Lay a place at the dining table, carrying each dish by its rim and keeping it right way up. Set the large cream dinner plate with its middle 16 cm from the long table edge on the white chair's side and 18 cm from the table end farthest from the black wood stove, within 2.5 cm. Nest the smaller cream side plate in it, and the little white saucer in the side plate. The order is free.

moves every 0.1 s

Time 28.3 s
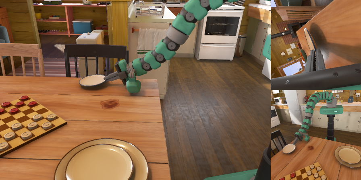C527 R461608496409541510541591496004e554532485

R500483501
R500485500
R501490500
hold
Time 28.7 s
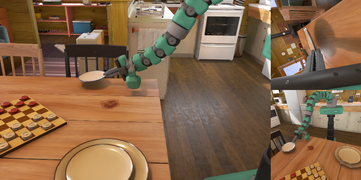C527 R461603496409541510541591496004e554527484

hold
R500498500500500501500
hold
R501497498
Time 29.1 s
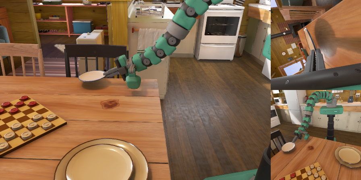C527 R461603496409541510540591495004e554527484

R502494495
R503490489
R505486481500499500500
R507484470500498500500
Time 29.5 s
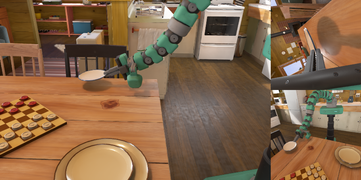C527 R463599490409541509541591496004e554522480

R509484459500497501500
R511487451500495501500
R511489446500493500500e505487461
R512494443500492500500e507493461
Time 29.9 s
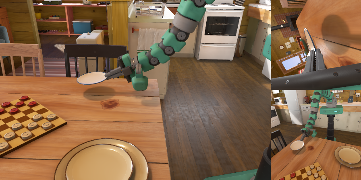C527 R467595472409541503541591498004e554515464

R513497443500490500500e508496465
R513497442500489500500
R512497441500488500500
R512497441499487500500
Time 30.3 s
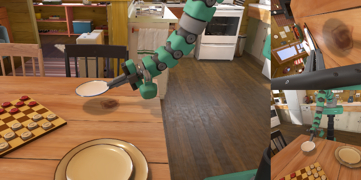C527 R472595444410542488541591506004e557513449

R513498442499486500500
R513499442500486500500
R513500441500486500500
R512499442499487500500
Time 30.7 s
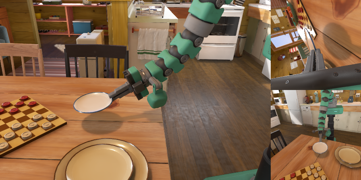C527 R477595419414542470540591514004e560513438

R512498442499488500500
R512498443500489500500
R512497443500490500500
R511498444499492500500
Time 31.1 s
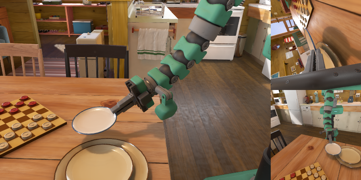C527 R482595395420543458538590520004e563513427

R511499445499494500500
R511503449500496500500
R511507456
R509510464500499501500
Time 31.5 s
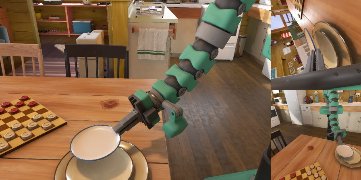C527 R485597376423543454538590522004e565516415

R507512470
R505513478
R504514486
R503511492
